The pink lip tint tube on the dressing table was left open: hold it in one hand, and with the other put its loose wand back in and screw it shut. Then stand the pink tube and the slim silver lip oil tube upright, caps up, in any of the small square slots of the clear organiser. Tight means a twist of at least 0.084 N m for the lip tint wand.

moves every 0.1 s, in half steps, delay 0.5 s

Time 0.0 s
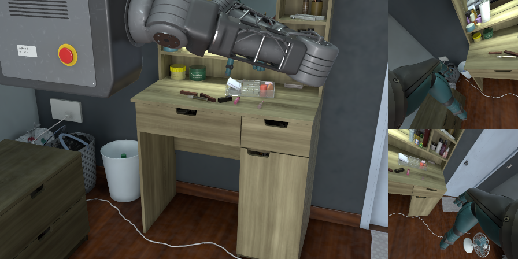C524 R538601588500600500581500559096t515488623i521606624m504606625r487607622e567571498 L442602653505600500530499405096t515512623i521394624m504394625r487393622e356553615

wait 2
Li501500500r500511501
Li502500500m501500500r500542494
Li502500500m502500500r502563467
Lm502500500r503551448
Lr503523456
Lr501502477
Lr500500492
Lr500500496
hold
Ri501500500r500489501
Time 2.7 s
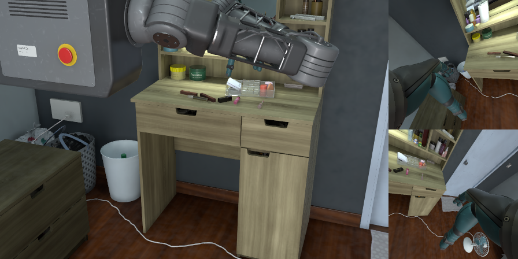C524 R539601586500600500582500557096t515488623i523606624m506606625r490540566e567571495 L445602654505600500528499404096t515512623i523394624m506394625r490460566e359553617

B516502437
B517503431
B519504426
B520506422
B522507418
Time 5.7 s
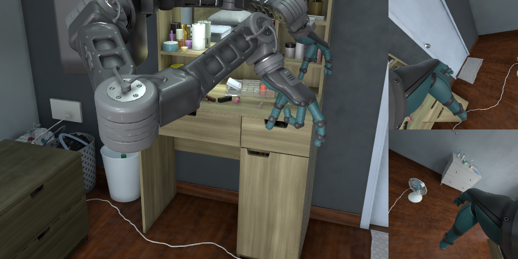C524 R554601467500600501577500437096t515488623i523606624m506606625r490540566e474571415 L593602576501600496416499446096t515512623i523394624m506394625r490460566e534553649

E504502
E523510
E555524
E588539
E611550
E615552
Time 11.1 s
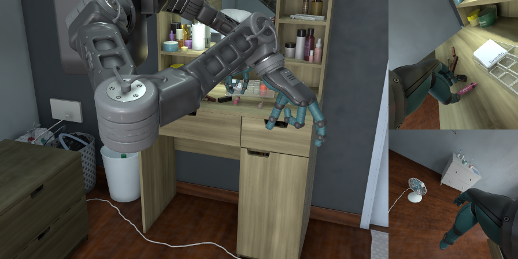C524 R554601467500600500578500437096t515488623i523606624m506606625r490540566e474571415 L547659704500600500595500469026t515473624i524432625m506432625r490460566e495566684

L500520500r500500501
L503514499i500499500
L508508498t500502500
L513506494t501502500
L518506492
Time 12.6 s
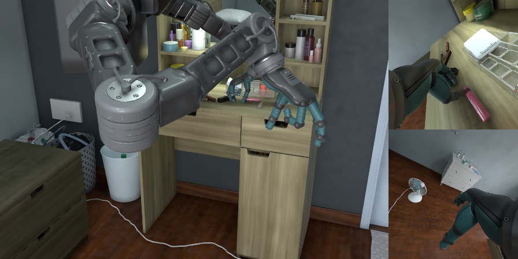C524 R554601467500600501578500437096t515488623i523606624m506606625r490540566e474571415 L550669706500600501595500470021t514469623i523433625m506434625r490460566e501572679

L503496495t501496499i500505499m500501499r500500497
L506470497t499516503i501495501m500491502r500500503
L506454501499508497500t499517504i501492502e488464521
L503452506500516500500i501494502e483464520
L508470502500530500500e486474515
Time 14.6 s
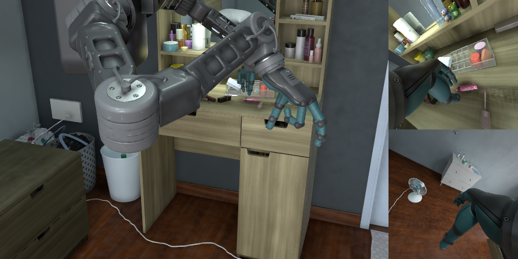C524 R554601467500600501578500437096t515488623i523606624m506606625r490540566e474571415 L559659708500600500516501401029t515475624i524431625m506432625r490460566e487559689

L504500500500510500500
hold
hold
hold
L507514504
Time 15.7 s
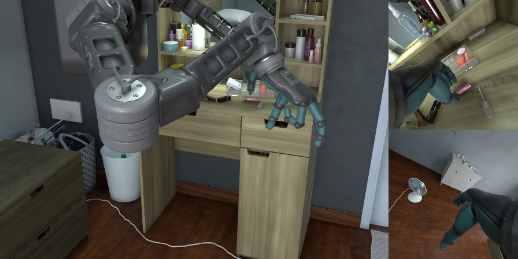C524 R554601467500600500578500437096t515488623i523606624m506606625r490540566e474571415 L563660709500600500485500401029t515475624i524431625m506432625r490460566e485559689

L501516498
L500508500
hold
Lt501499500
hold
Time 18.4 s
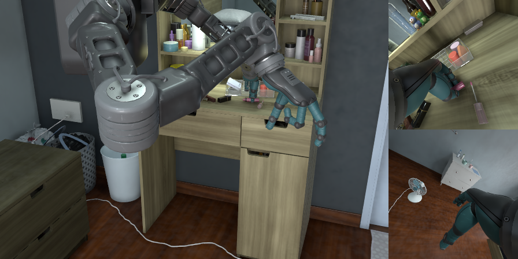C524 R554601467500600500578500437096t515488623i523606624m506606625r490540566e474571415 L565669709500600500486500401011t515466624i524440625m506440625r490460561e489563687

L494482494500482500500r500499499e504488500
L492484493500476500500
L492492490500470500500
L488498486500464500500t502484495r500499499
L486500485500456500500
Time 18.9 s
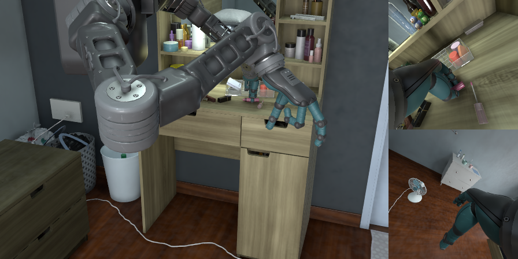C524 R554601467500600500578500437096t515488623i523606624m506606625r490540566e474571415 L564668709500600500489500401011t515466624i524440625m506440625r490459557e489563687

L485500482500450500500
L483500481500446500500
L482502480500446500500
L482500483500448500500
L484500484500452500500
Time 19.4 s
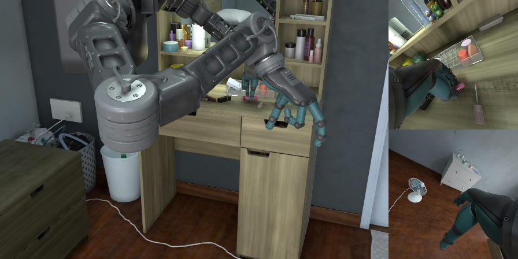C524 R554601467500600500578500437096t515488623i523606624m506606625r490540566e474571415 L561666706500600500517500401011t515466624i524440625m506440625r490457556e492563686

L485500486500456500500
L487502487499460502500
L487500487499462502500
L488500488500466500500
L490500489500470500500
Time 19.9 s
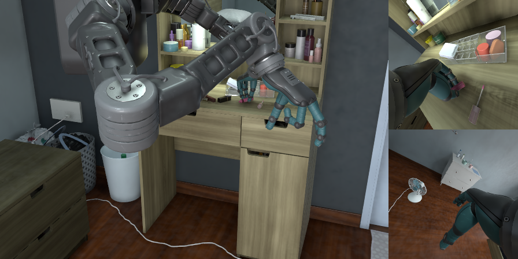C524 R554601467500600500578500437096t515488623i523606624m506606625r490540566e474571415 L557666702501600500559500419011t515466624i524440625m506440625r490457556e496567683

L492500490500474500500
L493502491500476500500
L494508494502480501500
L496514495499484502500
L496516495500488500500e511504493
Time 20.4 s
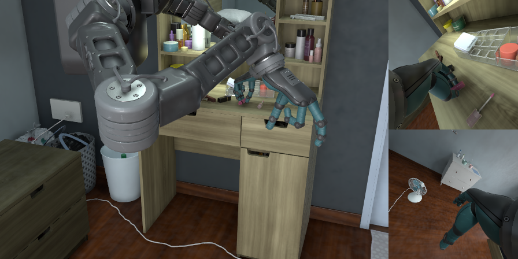C524 R554601467500600500578500437096t515488623i523606624m506606625r490540566e474571415 L554666699500600500581500442011t515466624i524440625m506440625r490457556e499569681

L497514498
L500506500500498500500
hold
L498502499
hold
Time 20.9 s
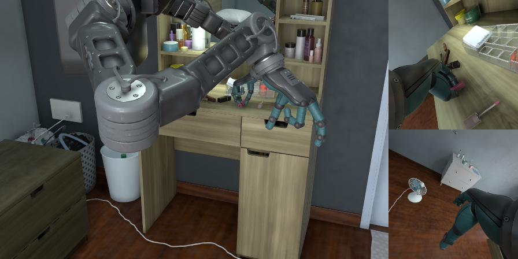C524 R554601467500600500578500437096t515488623i523606624m506606625r490540566e474571415 L553668697500600500590500456011t515466624i524440625m506440625r490457556e501571680

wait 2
L500500500t501488496i498506498m500506497
Lt500496499i499502499m500502499
Lt500501500i500499500m500499500
Lt500503500i501497500m500497500
Lt500505500i501495500m500495500
Lt500509500i500491500m500491500r500502504
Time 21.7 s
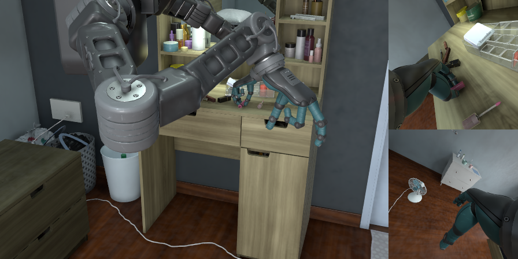C524 R554601467500600500578500437096t515488623i523606624m506606625r490540566e474571415 L553669697500600500590500457011t515466624i524440625m506440625r490457556e501571679

Lt500510499i499494500m500494500r500503506
Lr500503507
Lt500503500r500501506
Lt500499500
Lt500497500
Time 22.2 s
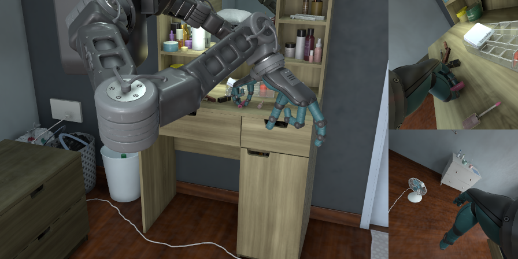C524 R554601467500600500578500437096t515488623i523606624m506606625r490540566e474571415 L553669697500600500590500457019t515470624i525436625m506436625r490457556e501571679

Lt500497500r500499501
hold
hold
hold
L500486500
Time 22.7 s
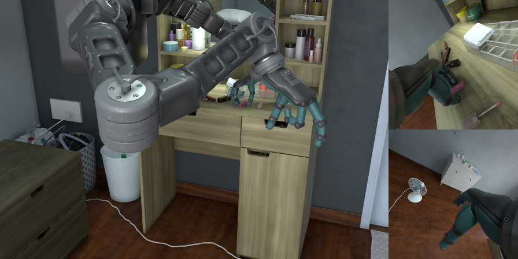C524 R554601467500600500578500437096t515488623i523606624m506606625r490540566e474571415 L553669697500600500590500457031t515477624i524431625m506431625r490460565e501571679

L500470500
L499460502500510500500
L499462502500522500500
L499476502500538500500
L501490503500550500500
L500496504500562500500
L499496506500570500500
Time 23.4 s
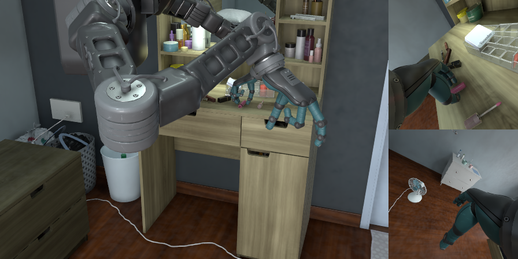C524 R554601467500600500578500437096t515488623i523606624m506606625r490540566e474571415 L553665697500600500590500456029t515475624i524431625m506431625r490460566e499568681

L497496505500578500500
L497496505500580500500
L497496505500580500500
L499494506500580500500
L500494504500582500500
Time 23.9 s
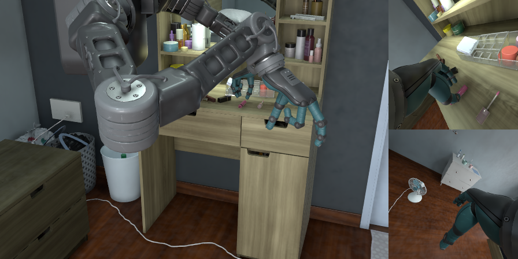C524 R554601467500600500578500437096t515488623i523606624m506606625r490540566e474571415 L553661698500600500565500424029t515475624i524431625m506431625r490460566e492563686

L500494504498582499500
L499496506498580499500
L499498506500580500500
L500498507500580500500
L500498507500580500500
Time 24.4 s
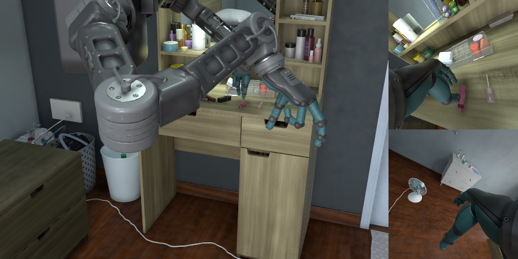C524 R554601467500600501578500437096t515488623i523606624m506606625r490540566e474571415 L552659699500600500501500400029t515475624i524431625m506431625r490460566e480555691

L499500509498580499500
L499500506497580501500
L499500506497570501500
L501500505500558500500
L500500504500550500500
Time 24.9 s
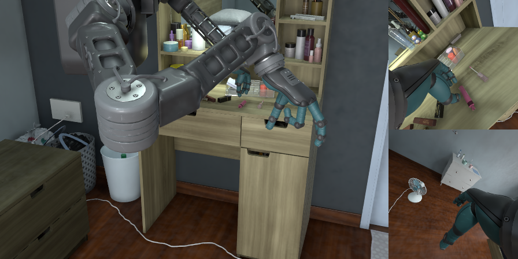C524 R554601467500600501578500437096t515488623i523606624m506606625r490540566e474571415 L552659700500600500435500424029t515475624i524431625m506431625r490460566e469547693

L499500502500536500500
L501498503498520499500e507496500
L502500501498510499500
L502500501500508500500
L497500505502508501500
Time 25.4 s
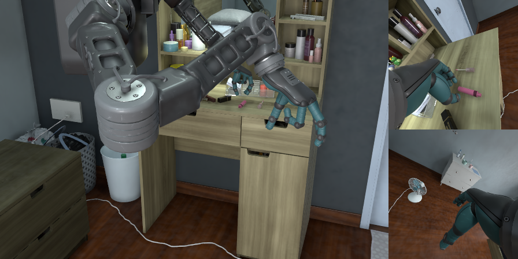C524 R554601467500600500578500437096t515488623i523606624m506606625r490540566e474571415 L551659701500600500403500475029t515475624i524431625m506431625r490460566e467543694

L497496505500508500500
Re500502500 L499498502499508502500e529478494
L505502496499510502500e539480493
L505502496500510500500
L502502497500510500500
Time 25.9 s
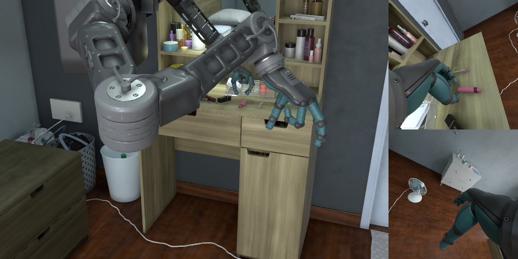C524 R554601467500600500578500437096t515488623i523606624m506606625r490540566e474571415 L552659702500600500400500491029t515475624i524431625m506431625r490460566e469542693

L501500498500508500500e525486494
L499502497499508502500e525488494
L501502498500508500500e516494496
L500500500500508500500e511496497
L499500502500510500500e511496497
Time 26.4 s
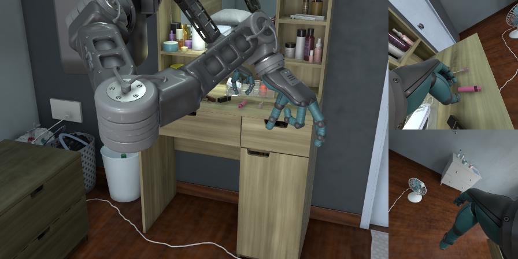C524 R554601467500600500578500437096t515488623i523606624m506606625r490540566e475571415 L552658702500600500400500498029t515475624i524431625m506431625r490460566e475538692

L501500503500520500500
L501502503500536500500
L500500500500544500500
L500500500500540500500
L500500500500532500500
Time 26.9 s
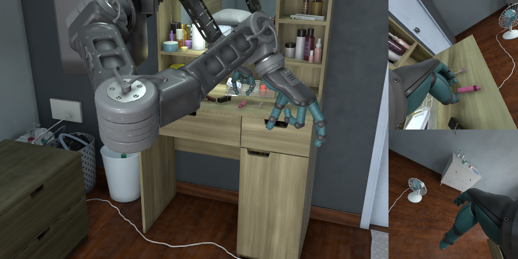C524 R554601467500600500578500437096t515488623i523606624m506606625r490540566e474571415 L552658702500600500400500505029t515475624i524431625m506431625r490460566e480536691

L499500502499526502500
L500500500499516502500
hold
hold
hold
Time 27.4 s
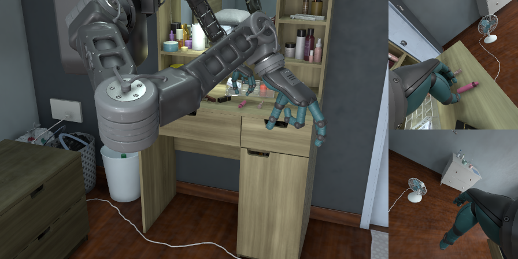C524 R554601467500600500578500437096t515488623i523606624m506606625r490540566e474571415 L551658702500600500406500534029t515475624i524431625m506431625r490460566e486537689

L502512489
L503524476
L500534472500498500500
L501534478
L503534488
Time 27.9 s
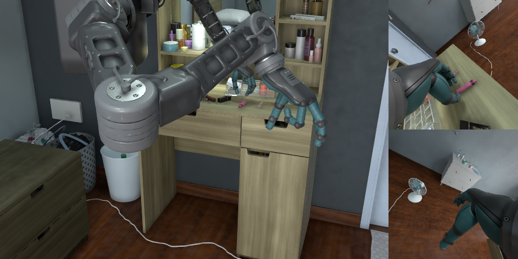C524 R554601467500600500578500437096t515488623i523606624m506606625r490540566e474571415 L551658703499600500410500543029t515475624i524431625m506431625r490460566e488537689

L501528494
L500524500
L499518502
hold
hold
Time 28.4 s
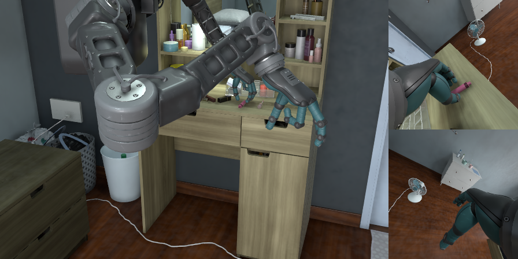C524 R554601467500600500578500437096t515488623i523606624m506606625r490540566e474571415 L552666698499600500409499542029t515475624i524431625m506431625r490460566e487543690

Lt499496499i500501500m500502499
Lt500491498i500503500m500504499r500500497
Lt500489498i499504500m500505499
Lr500500497
L492502502t499507502i500497501m500496501r500500503
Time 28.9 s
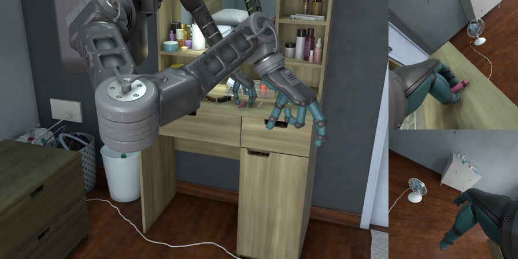C524 R554601467500600500578500437096t515488623i523606624m506606625r490540566e474571415 L552669698500600500409500542029t516475624i524432625m506432625r490460566e487546690

L491500504t499503502i501502501m500502501
L494500503t499501501
Lt500496501i500506500
L497502501500500500500t500496500i500507499m500504500
Lt500496500i500506499m500504500
Lt500499500m500504500
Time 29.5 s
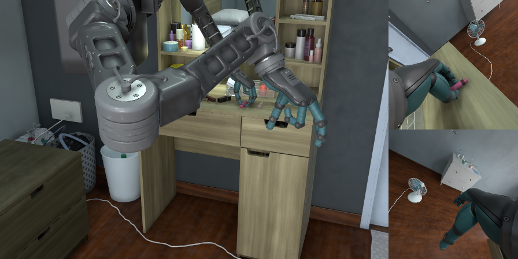C524 R554601467500600500578500437096t515488623i523606624m506606625r490540566e474571415 L552669698500600500409500542021t515470623i523433625m506434624r490460564e487546690

Lt500495498i499502499m500501499
L498502499t501486495i498506498m500505497r500500497
Lt502477491i498510496m500509495
Lt503477491i498511496m500510495r500500497
Lr500500497
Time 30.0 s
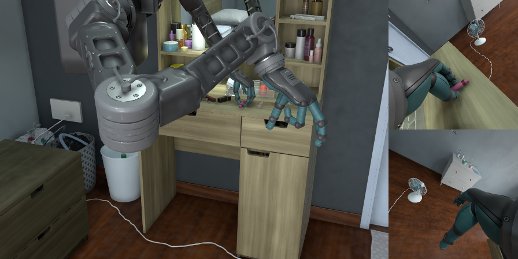C524 R554601467500600500578500437096t515488623i523606624m506606625r490540566e474571415 L552668698500600500409500542013t515467625i525439625m506440625r490459566e487546690

Lr500500497
Lr500500497
Lr500500497
hold
Lr500499497
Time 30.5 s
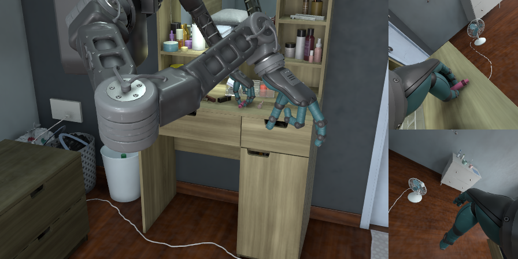C524 R554601467500600500578500437096t515488623i523606624m506606625r490540566e474571415 L552669698500600500409500542010t515465624i524440625m507440624r490459563e487546690

hold
hold
Lr500499499
hold
hold
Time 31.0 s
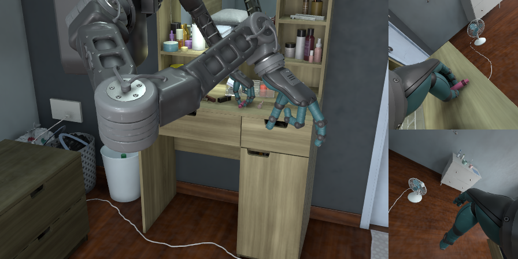C524 R554601467500600500578500437096t515488623i523606624m506606625r490540566e474571415 L552669698500600500409500542010t515465624i524440625m507440624r490459558e487546690

Lt501489497i499505499m499505498
Lt500501500i500501500m500501500
Lt500502500i500498500m500498500
Lt500502500i500497500m500497500
Li500497500m500497500
hold
Lt500501500
Li500499500
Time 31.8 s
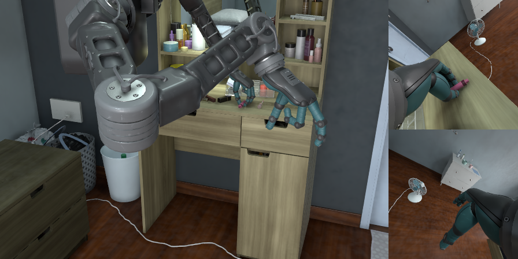C524 R554601467500600500578500437096t515488623i523606624m506606625r490540566e474571415 L552669698500600500409500542013t515467624i524440625m507440625r490458556e487546690

L500502500t500497501i500503501m500504501r500502510
hold
Li500504500m500505500
Lt500499499i500507499m500501499
Lt500496499i500502499m500502499
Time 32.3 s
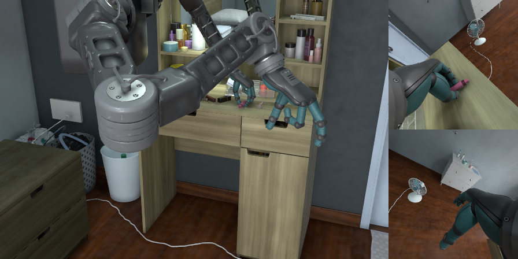C524 R554601467500600500578500437096t515488623i523606624m506606625r490540566e474571415 L552669698500600500409500542016t515468624i524437625m507437625r490458556e487546690

Lt501487496i499505498m499506498r500500499
Lt502477492i498508497m499510496r500500497
Lt502473490i498512496m499512495
Lr500500497
Lr500500497
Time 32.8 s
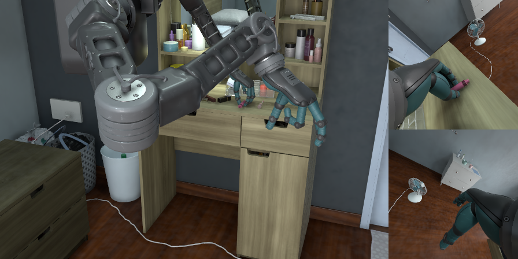C524 R554601467500600500578500437096t515488623i523606624m506606625r490540566e474571415 L552668698500600500409500542013t515468625i524441626m507440625r490460566e487546690

hold
Lr500500497
hold
L498502499r500499497
L498490499
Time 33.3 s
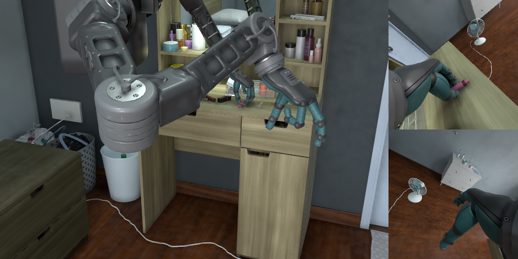C524 R554601467500600500578500437096t515488623i523606624m506606625r490540566e474571415 L552669698500600500409500542010t516466625i524441625m506441625r490459562e487546690

L499476497
L501460491499498497500r500499498
L500454484500496493500e486454501
L499458467496492486500e475460504
L497468450494490483500e466472506
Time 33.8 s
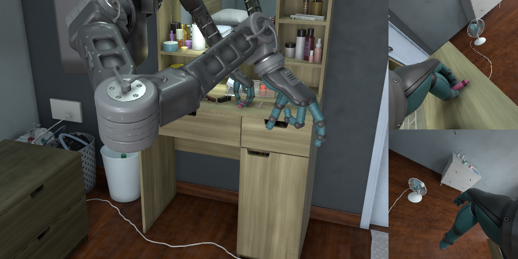C524 R554601467500600500578500437096t515488623i523606624m506606625r490540566e474571415 L551668698500600500409500542010t515466625i524441626m506441625r490459558e487546690

L496474432492488479500e464480507
L497476426493486477500e464488507
L500474421494486475500e466492506
L503474409492486474500e476498505
L501472399492486474500e492500502
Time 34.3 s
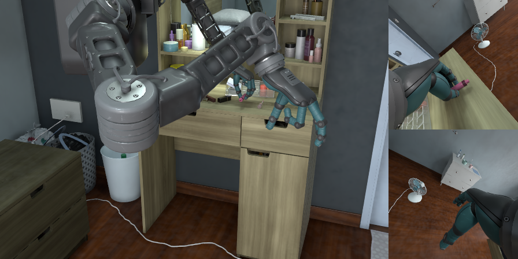C524 R554601467500600501578500437096t515488623i523606624m506606625r490540566e474571415 L552658691508600498408509537010t515466624i524441626m506441626r490458556e481537691

L503472388494488478500e500504500
L504472379495488481500
L506470376494490483500
L506470376496492484500
L506472383497492485500
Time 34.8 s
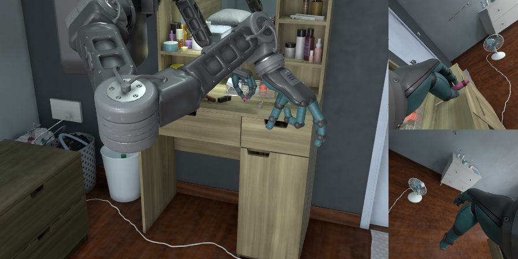C524 R554601467500600500578500437096t515488623i523606624m506606625r490540566e474571415 L553651670530595494408531525010t515466624i524441626m506441626r490458556e475535692

L504476391496492486500
L506478404495494488500
L504480414497496489500
L505482429497496489500t503475490i497513495m499512494r500499500
L503486439498496492500
